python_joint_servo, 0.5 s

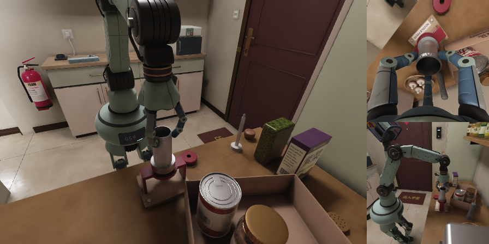R joints 1 17 83 0 73 -15, 509 -6 204, 0 0 -100, 97 24 0, 49, tips 0 -31 147, 29 16 147, -29 18 147. Torso joints 292. Camera 842 -136 474, -72 42 -55, 49 87 3
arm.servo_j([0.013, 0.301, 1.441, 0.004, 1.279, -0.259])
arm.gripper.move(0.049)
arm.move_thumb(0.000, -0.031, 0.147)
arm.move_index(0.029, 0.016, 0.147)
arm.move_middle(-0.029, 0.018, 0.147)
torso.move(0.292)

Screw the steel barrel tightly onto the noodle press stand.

arm.servo_j([0.012, 0.305, 1.438, 0.001, 1.279, 0.675])
arm.gripper.move(0.030)
arm.move_thumb(0.000, 0.001, 0.131)
arm.move_index(-0.011, -0.005, 0.121)
arm.move_middle(0.011, -0.006, 0.121)
